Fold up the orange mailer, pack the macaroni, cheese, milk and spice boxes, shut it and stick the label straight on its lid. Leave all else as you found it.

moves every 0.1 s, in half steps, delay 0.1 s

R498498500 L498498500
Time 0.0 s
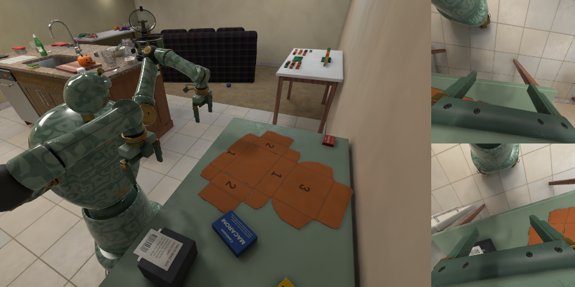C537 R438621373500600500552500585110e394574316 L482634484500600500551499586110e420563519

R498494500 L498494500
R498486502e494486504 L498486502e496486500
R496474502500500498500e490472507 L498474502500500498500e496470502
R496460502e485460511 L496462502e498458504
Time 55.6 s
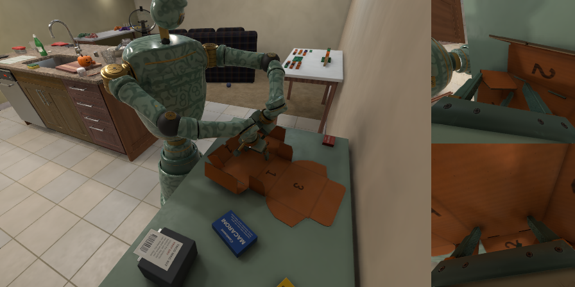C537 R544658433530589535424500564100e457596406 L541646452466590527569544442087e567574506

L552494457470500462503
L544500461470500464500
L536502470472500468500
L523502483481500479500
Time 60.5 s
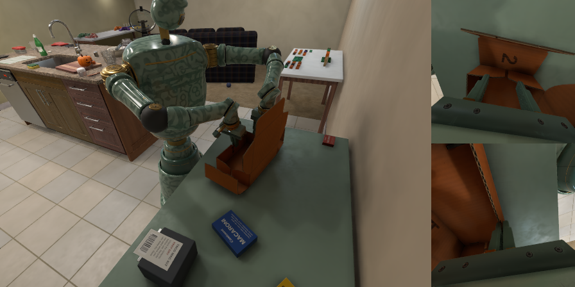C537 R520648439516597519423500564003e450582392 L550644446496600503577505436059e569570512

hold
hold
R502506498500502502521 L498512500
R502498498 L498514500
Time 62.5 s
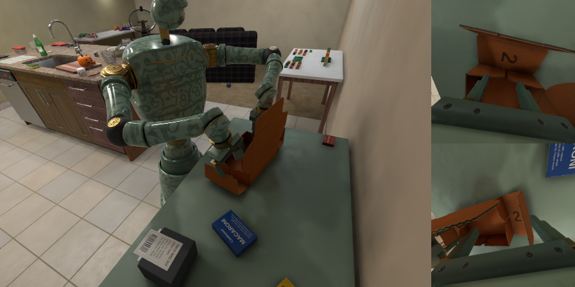C537 R512630382529592526441539429110e425590380 L549644445498600501577502436058e569571512

R502562502506500494500
R502524502
hold
hold
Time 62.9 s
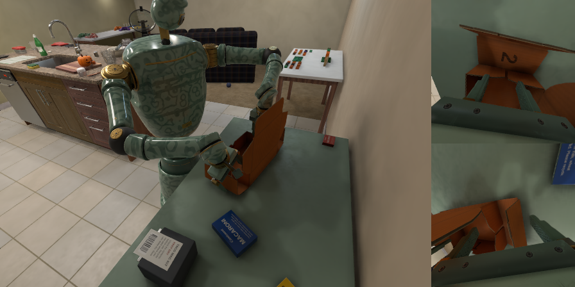C537 R512641382533590530443544430110e424595382 L549644445498600501577502436058e569571512

hold
R502500500
R504500500
R504502500
hold
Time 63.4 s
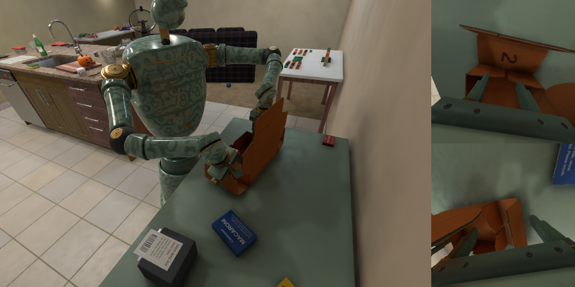C537 R512641382533590530443544430110e424595382 L549644445498600501577502436058e569571512

hold
hold
R508526508496498502500e510502505
R515546515492498506500
R521536521496500504500
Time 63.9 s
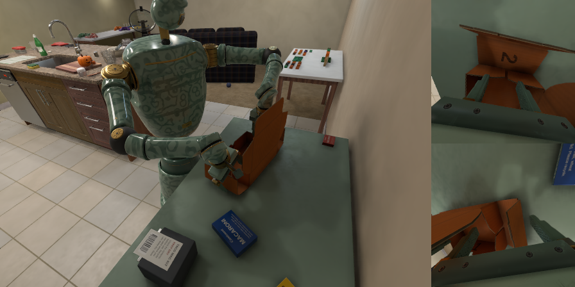C537 R513645383531591528443542429110e426596383 L549644445498600501577502436058e569570512

R521510525502502498500
R519482525503504486500
R521460525503508476500
R524452527504512470500
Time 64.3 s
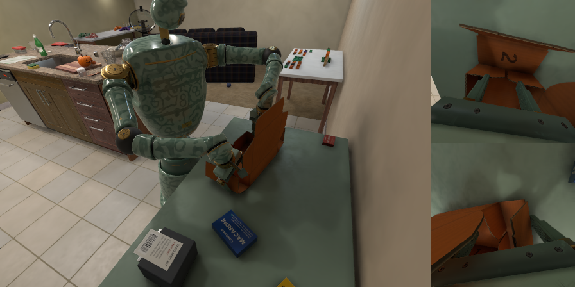C537 R517645388536589527444544430110e425598383 L549644445498600501577502436058e569570512

R524452529506514466500
R520460527508516463500
R519472523508518463488
R519486521504518468500
